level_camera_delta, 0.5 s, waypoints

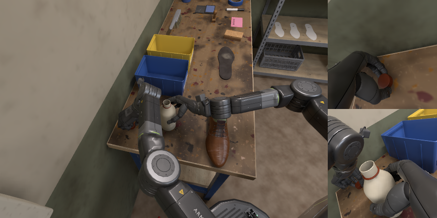R -23 631 427, -79 55 -27, -32 0 95, 62, tips 16 8 124, 22 84 125, 4 87 125, -12 85 122, -28 80 109. L -189 704 425, 0 100 0, 97 0 25, 29, tips 15 -24 124, 23 -68 125, 6 -68 125, -10 -43 56, -22 -42 51. Camera 721, -5 81 58, 100 6 0

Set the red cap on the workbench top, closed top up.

R523484508500500500531t499483500i499519500m500518500r500519500l500521495 L499466499501500501525t500512500i500487500m500487500r500502507l501502505
